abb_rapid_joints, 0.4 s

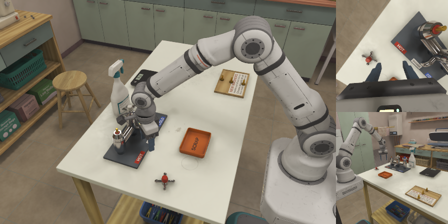R joints -11 35 96 1 48 142, 614 111 135, 1 1 -100, 75 -66 0, 60. Torso joints 580. Base. Camera 279 728 900, 28 -70 -66, -93 -36 -1
MoveAbsJ [-11.2,35.0,96.5,0.6,48.0,142.0], vmax, fine, tool0;
g_MoveTo 60.0;
Set_torso [579.8];
Set_base [0.0,0.0,0.0];

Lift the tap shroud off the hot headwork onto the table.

MoveAbsJ [-9.0,44.7,73.2,-0.1,61.7,151.2], vmax, fine, tool0;
